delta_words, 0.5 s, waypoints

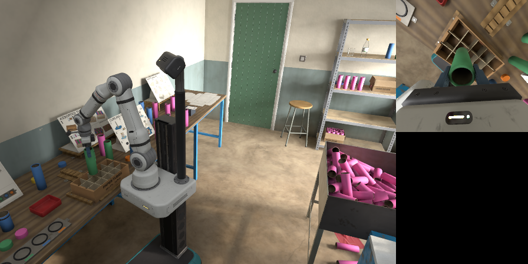R -645 780 1317, 0 100 1, -36 -1 93, 53. Base. Camera 1057, 1 43 90, 100 -1 0

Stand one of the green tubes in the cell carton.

R left 1 down 53 near 2 tipaway 0 close 2 B500500500
